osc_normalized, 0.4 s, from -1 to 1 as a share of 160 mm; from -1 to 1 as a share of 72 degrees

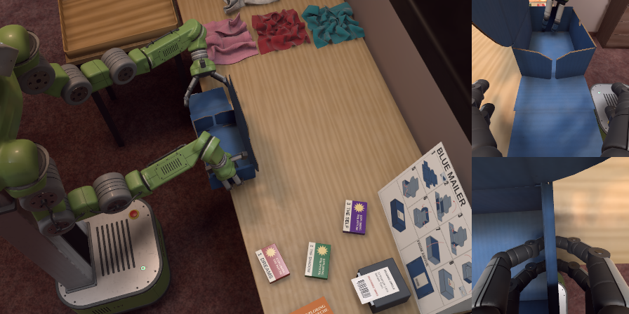R 595 -114 784, 27 0 -96, -1 -100 0, 3, tips 19 -8 143, 18 11 143, -18 13 142, -18 -7 141. L 587 205 817, -1 -85 -53, -100 1 0, 126, tips 19 89 137, 18 -89 137, -18 -89 137, -18 89 137. Base. Camera 529 -974 2398, 5 50 -86, 97 -24 -9

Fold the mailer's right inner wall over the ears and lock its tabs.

[-0.002, -0.001, 0.015, 0.000, 0.000, 0.000, 0.99, 0.001, -0.043, 0.029, 0.000, 0.068, 0.056, 0.000, 0.079, 0.049, 0.000, -0.072, 0.049, 0.000, 0.000, 0.000, 0.000, 0.000, 0.000, -0.99, 0.000, 0.000, 0.000, 0.000, 0.000, 0.000, 0.000, 0.000, 0.000, 0.000, 0.000, 0.000, 0.000, 0.000, 0.000]
